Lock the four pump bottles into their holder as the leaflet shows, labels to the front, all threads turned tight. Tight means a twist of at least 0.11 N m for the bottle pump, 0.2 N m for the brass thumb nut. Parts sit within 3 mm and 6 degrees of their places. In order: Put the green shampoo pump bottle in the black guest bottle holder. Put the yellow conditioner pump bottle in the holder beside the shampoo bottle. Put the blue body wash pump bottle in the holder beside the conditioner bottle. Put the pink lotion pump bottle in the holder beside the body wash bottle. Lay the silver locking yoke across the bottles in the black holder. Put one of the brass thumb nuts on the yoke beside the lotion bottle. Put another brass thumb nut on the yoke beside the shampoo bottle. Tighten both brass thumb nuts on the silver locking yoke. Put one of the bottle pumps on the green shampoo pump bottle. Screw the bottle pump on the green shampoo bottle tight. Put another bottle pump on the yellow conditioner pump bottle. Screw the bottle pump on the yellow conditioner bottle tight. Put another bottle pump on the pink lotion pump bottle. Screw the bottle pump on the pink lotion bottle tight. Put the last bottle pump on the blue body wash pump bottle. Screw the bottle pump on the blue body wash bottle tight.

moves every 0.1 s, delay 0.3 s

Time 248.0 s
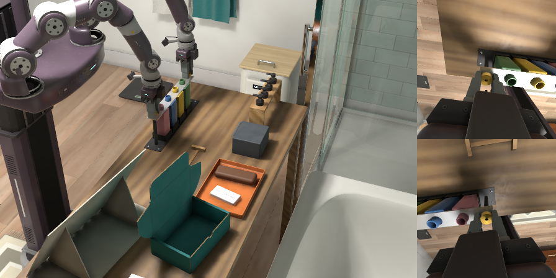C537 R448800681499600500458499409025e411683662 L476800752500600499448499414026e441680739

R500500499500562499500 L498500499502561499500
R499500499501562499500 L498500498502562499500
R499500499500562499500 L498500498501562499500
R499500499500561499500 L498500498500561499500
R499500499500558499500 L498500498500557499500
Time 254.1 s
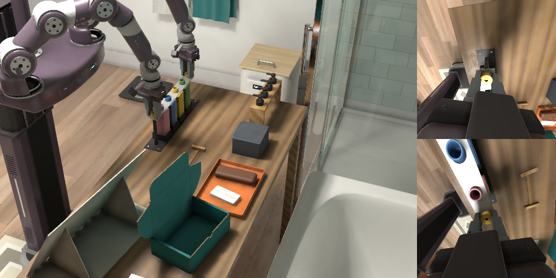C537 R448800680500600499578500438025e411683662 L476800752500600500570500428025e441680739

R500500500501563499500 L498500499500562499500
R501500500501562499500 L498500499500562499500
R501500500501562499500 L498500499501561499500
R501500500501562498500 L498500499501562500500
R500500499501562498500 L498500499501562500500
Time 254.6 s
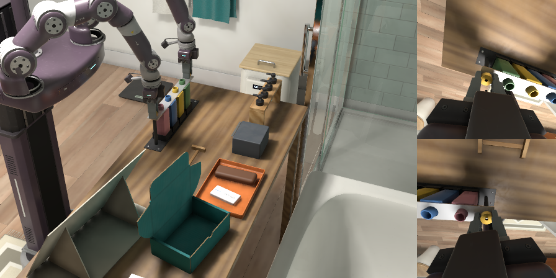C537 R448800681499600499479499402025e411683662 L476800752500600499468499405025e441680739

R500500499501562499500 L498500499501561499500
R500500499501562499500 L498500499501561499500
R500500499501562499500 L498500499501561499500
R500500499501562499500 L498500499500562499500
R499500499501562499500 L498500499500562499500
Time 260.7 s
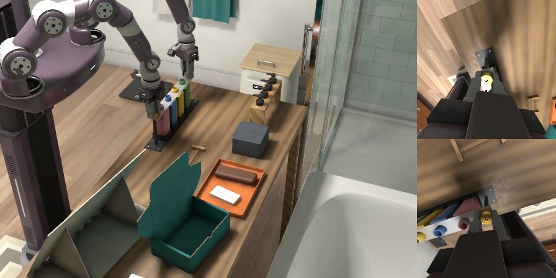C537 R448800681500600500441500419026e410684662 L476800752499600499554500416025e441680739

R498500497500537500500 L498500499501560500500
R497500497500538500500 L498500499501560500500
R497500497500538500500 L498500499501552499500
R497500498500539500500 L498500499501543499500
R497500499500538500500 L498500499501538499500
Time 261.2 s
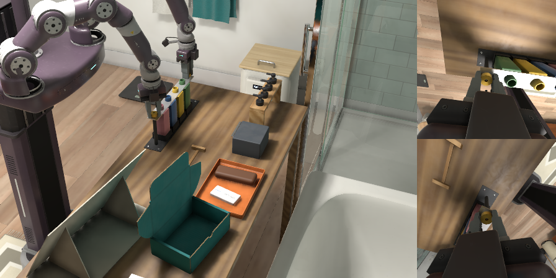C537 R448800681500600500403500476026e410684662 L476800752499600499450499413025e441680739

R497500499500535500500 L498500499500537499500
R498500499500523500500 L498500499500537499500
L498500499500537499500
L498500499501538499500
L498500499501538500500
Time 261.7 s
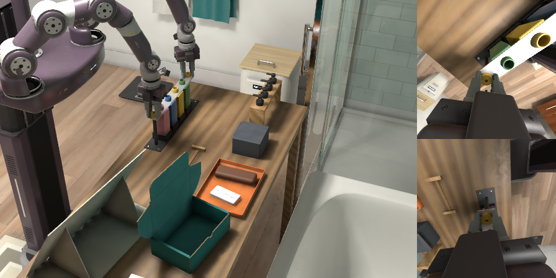C537 R448800680500600500409500541026e410684662 L476801752499600499403499476025e441680739

L498500499501538500500
L498499499500535500500
L498499499500523499500
hold
hold
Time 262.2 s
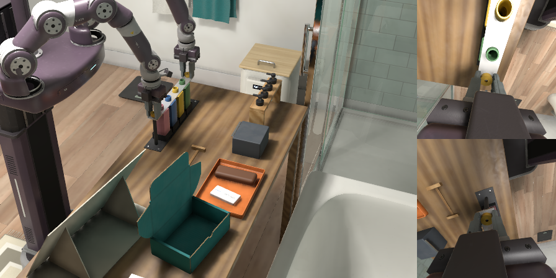C537 R448800680499600500412500548026e410684662 L476801751499600500409499541026e441680739

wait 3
L498499500
hold
hold
R498499500501512499500 L499499500500512500500
R499499500501522498500 L499499500500522500500
R499499500501518499500 L499499500500518499500
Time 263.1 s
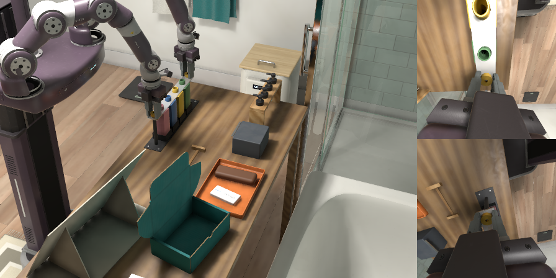C537 R448800680499600500412500548026e410684662 L476801751500600500419500558026e441680739

R498499499 L498499499
hold
hold
hold
hold
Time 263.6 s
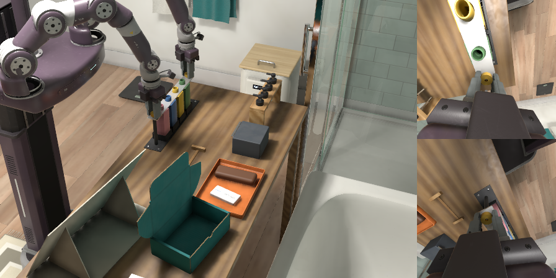C537 R448800680500600501424500565026e410683662 L477801752500600499433501574026e441680739

R497498498 L497499498
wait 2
L496499497500512500500
L496499497500522500500
L497499497500517500500
L498499498500507500500
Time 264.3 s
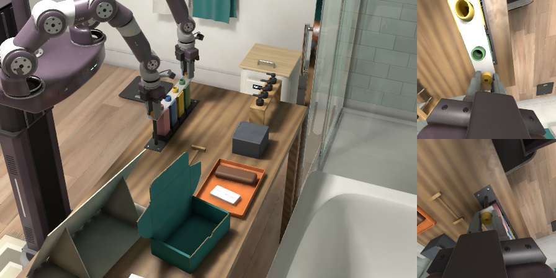C537 R448800680500600501424500565026e410683662 L477801752500600499434501575026e441680739

hold
hold
R497500498 L497499498500500500500
hold
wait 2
R497500498500500500513 L497499498500500500514
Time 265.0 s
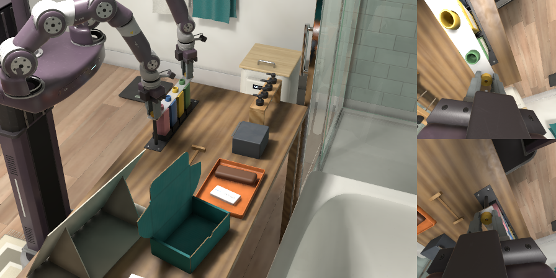C537 R448800680500600501424500565026e410683662 L476801751499600500449500586025e441680739

hold
hold
hold
hold
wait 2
L498500499
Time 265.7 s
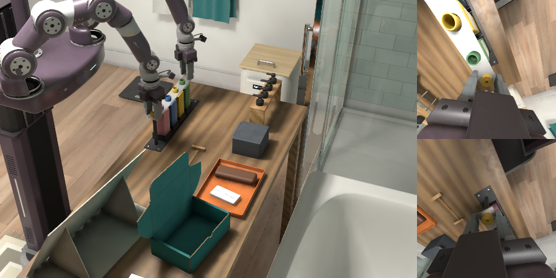C537 R448800680500600501424500565039e410683661 L476800751499600500449500586039e441680739

hold
hold
hold
hold
R498501500 L498500500
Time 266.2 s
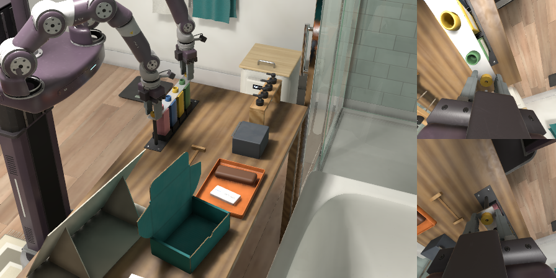C537 R448800680500600501424500565039e410683662 L476801751499600499449500586039e441680739

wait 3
R499499500499476500500
R500499501499451500500
R500499501499440500500
R499500500499439500500
R498500499500438500500
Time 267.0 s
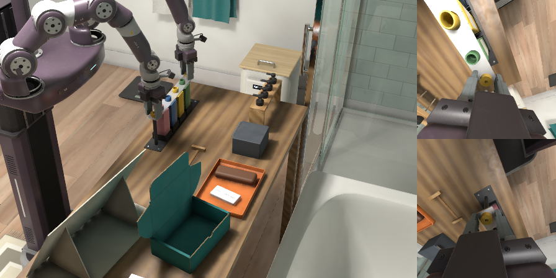C537 R448800680500600500417500556039e410684662 L476801751499600499449500586039e441680739

R497500499500438500500
R498500499500438500500
R498500499500439500500
R498500499500439500500
R498500499499439499500
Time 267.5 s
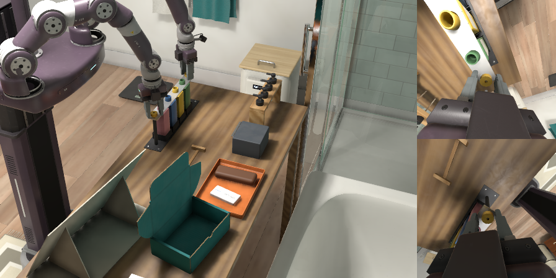C537 R448800681500600500413500451039e410684662 L476801751499600499449500586039e441680739

R498501499499438499500
R497501499499438500500
R497500499499438501500
R498500499500438500500
R498500499500439500500
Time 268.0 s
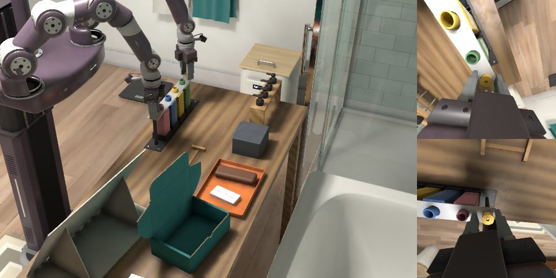C537 R449800681501600500504500400039e410684662 L476801751499600499449500586039e441680739

R498501499499439500500
R497500499499439500500
R497500499500439500500
R498500499500439499500
R498501499500443499500
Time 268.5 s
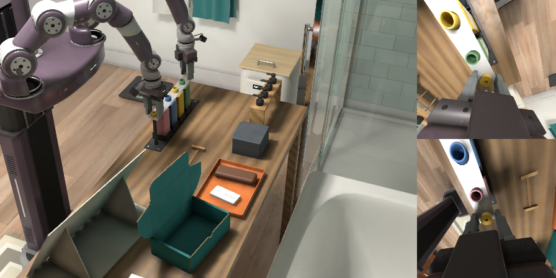C537 R448800681500600500591500460039e410684662 L476801751499600499449500586039e441680739

R498501499499463500500
R498500499500485500474
hold
hold
hold
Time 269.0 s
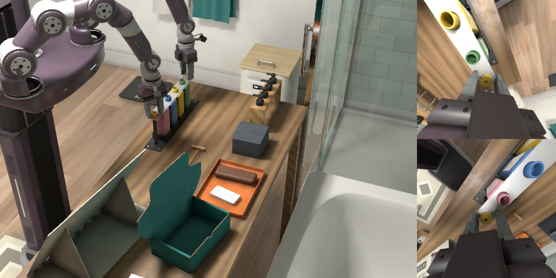C537 R448800681500600500585500553039e410684662 L476801751499600499449500586039e441680739

R500500500500503499500 L499500500
R500500500500516499500
R500500500500531499500
R499500500501539499500
R499500501501540499500
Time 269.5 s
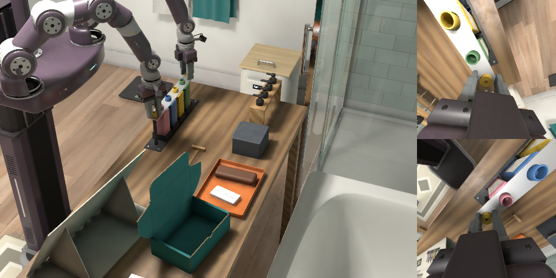C537 R448800681500600500584500554026e410684662 L476801751499600499449500586039e441680739

R499500500501540500500
R500500500501540500500
R499500499500541499500
R499500499500540499500
R499500499500540499500
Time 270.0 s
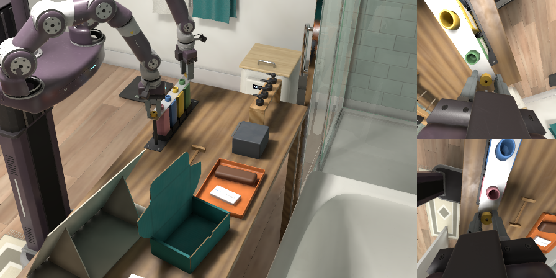C537 R448800681500600500600500496027e410684662 L476801751499600499449500586039e441680739

R499500499501540499500
R499500500501540500500
R498500499501539500500
R498500499500539500500
R497500499500539499500
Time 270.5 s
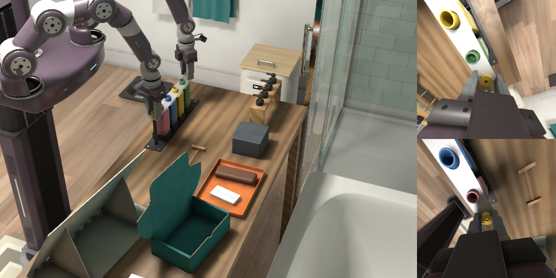C537 R448800681500600500573500432027e410684662 L476801751499600499449500586039e441680739

R497500500500540500500
R497500500501539500500
R498500500501539500500
R498500500500540500500
R498500501500539500500
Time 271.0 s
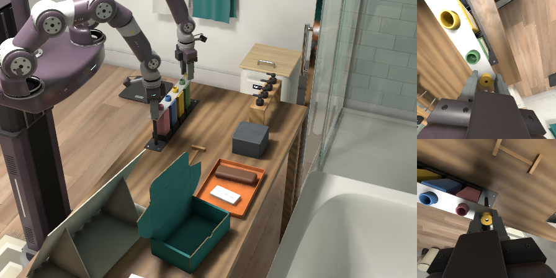C537 R448800681500600500512500401026e410684662 L476801751499600499449500586039e441680739

R498500501501539499500
R498500501501539499500
R499500501501539499500
R499500501501539500500
R499500500501539499500
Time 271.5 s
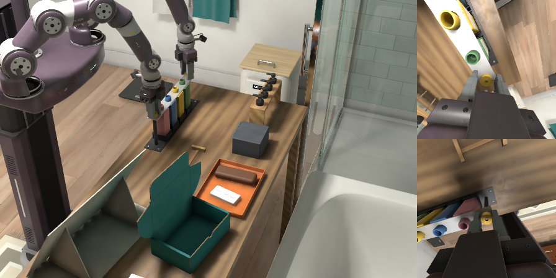C537 R448800680500600499446499416027e410684662 L476801751499600499449500586039e441680739

R499500500501540499500
R500500500500540499500
R500500500500539500500
R499500500501539499500
R499500500501540499500
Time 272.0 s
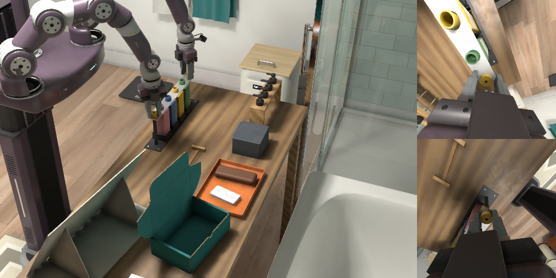C537 R448800681500600500404500471027e410684662 L476801751499600499449500586039e441680739

R499500499501537499500
R499500499500524499500
hold
hold
hold
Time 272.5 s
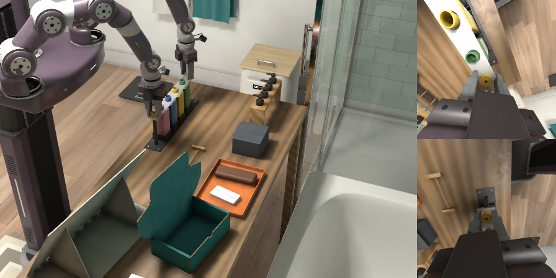C537 R448800681500600500408500538026e410684662 L476801751499600499449500586039e441680739

R499500500500501500518 L499500499500501499505
hold
R498500499 L499499499500500500500
L498499499
hold
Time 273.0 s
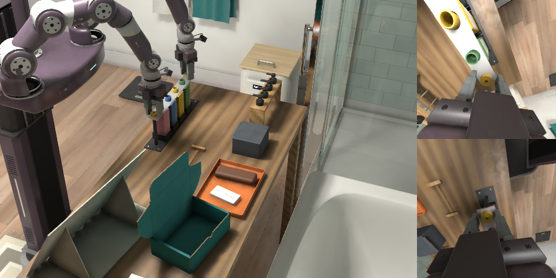C537 R449800681500600500411500546044e410684662 L476801751500600499450501587044e441680739

hold
hold
R498488499500499500503 L499488499
R496477495500498500506 L501477497500496500500
R489473479498493501500 L513477488498483502500
R481477462496487504503 L525485479496468504503
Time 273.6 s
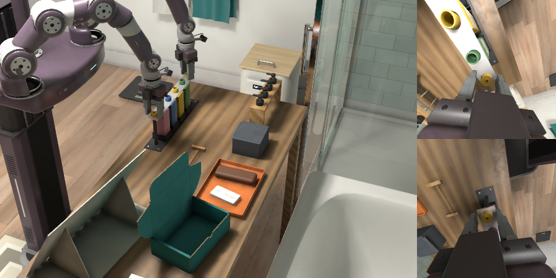C537 R448799681500600500411500546045e410684662 L476800751499600499450500586044e441680739

R478482451498482505500 L535493473494460506500
R478486448501481505503 L538497472492458505500
R477487447502480503500 L538499471492457503500
R477487447502480500503 L537498472491457502500
R477486447501480497500 L538498472491457500500
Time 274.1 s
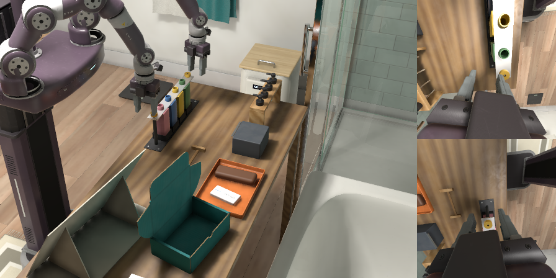C537 R442787665496600497404497527056e405672654 L488792743495600493417500555047e444678735

R478486447500479494504 L539497472491456499500
R479487447499478490500 L540498473491457498500
R480487447497478487503 L540498473491457496503
R482486447493478485500 L541498474492457495500
R483487451491479484500 L538497476493459495500
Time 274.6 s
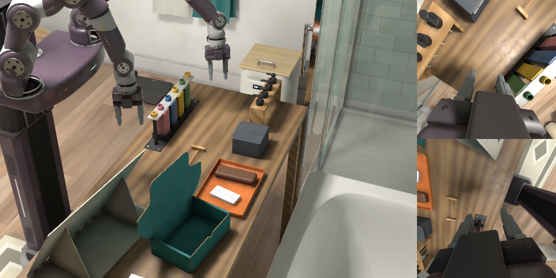C537 R432780639502600500400502490063e397661637 L510791729504597478402500480047e452686732

R489492469493487490500 L523498485495474496500
R495496486497495496500 L507499494498490497500
R499498495e506505503
R499500498
hold
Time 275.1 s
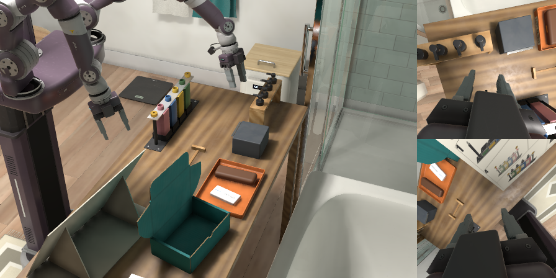C537 R425775618525597495411521459066e382654625 L528790719524594476431499427050e455691726

R497502498500500501500
R496501498
R496502498e512504503
R496500495499499499503e507505502 L500499498499496499500
R495497488495496496500 L509498493498489498500
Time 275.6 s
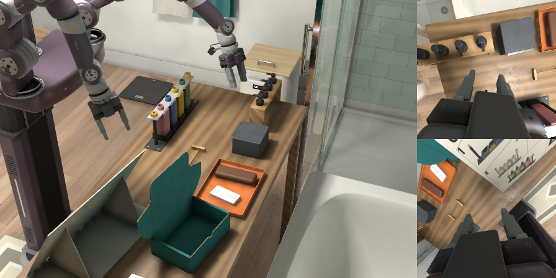C537 R425775618525597495411521459066e381655625 L528790719525594476431500427050e455691726

R493494481492493494500e483508503 L516498489498482497500
R491494478492493494500 L517497487498479496500
R491494475489493496500e495503501 L520498486497475496500
R491495477485497498500 L528498483497469494500
R493496480481500500500 L531499483498467493500
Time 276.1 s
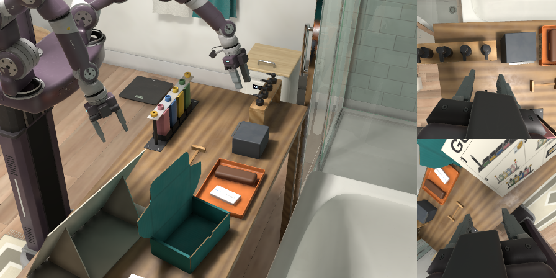C537 R424773613530595490415522453069e374656625 L533790717532593480446500416050e456692724

R500488479479501498500 L525499486499472494500
R501483480481501498500 L515497491499481495500
R498486484485501499500 L504498496500491497500
R497491488489501499500
L495499500
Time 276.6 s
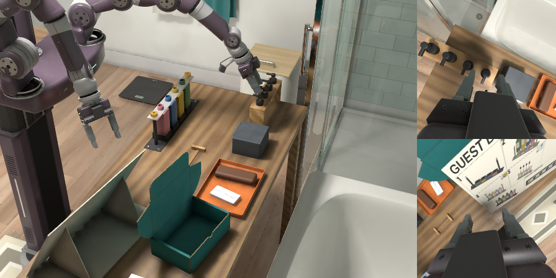C537 R420773603529589466417506445069e369658627 L548790710545589496492500400050e459697715

hold
hold
hold
R497501498
hold
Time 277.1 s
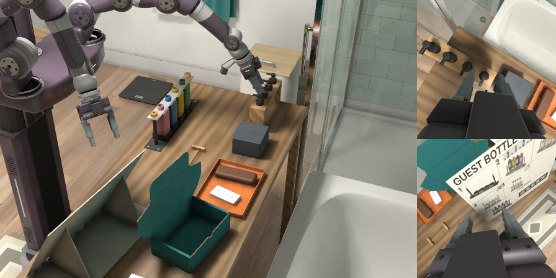C537 R420769599530584454416500446069e369658629 L549789709547588498497500400050e460698713

hold
R497502498
hold
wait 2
L493510500500499500500
L491521501500499500497
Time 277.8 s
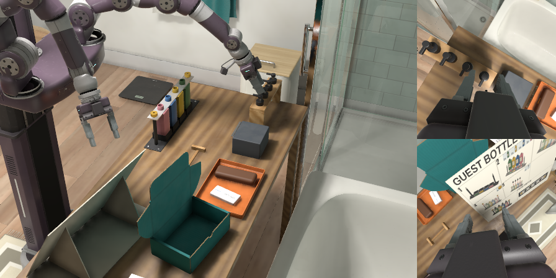C537 R419769599530584454416500446069e370658629 L549789709547588498496500400050e460698713

L493529501
L498530501501499500500
L501525500
L502518500
L499509500
hold
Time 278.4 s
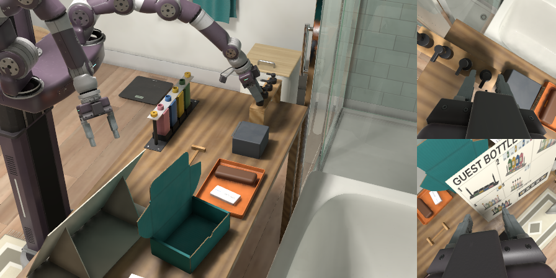C537 R419769599530584454416500446069e370658629 L548800710546589499498500400047e461707713

hold
L495498500500500500469
hold
hold
hold
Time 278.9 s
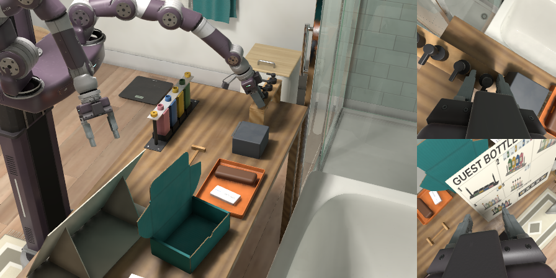C537 R419770599530584454416500446069e370658629 L550805710547588499498500400047e462713713

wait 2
L494486499
L495472499
L495457499
Re526497499 L495448500e502500503
L495442500
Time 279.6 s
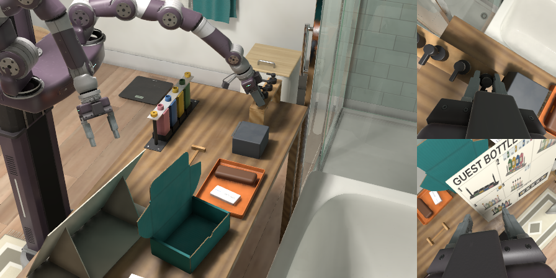C537 R420769599530584454416500446069e370658629 L550804710546589499498500400030e462712713

L492443500
L478456502
L462470506500499500500
R496501498 L449484509
R496501498 L443494510
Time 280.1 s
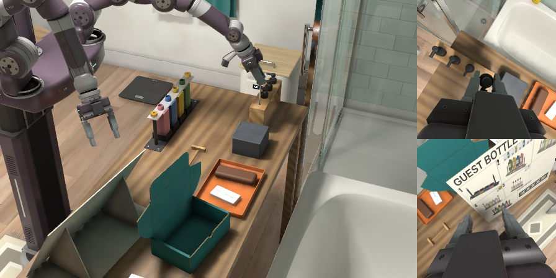C537 R420769599530584454416500446069e372657628 L549779710547588499498500400030e456695714

L440499510
L440500509500499501500
L440501509
L439502510
L440501514500499501500
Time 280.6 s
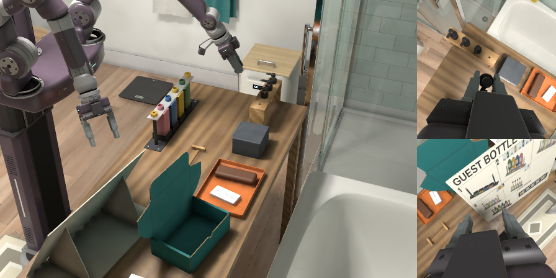C537 R419769599530584454416500446069e372657628 L526770714548588499498500400030e440673716

L442499517501498501500
L444498520
L446498522500499501500
L450498527499499501500
L457500529
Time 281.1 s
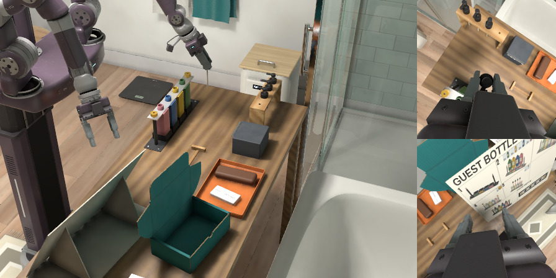C537 R419769599530584454416500446069e372657628 L496770721548588500500499400030e423662719

L469500529501499501500
L480499524
L490499513
L495500504
hold
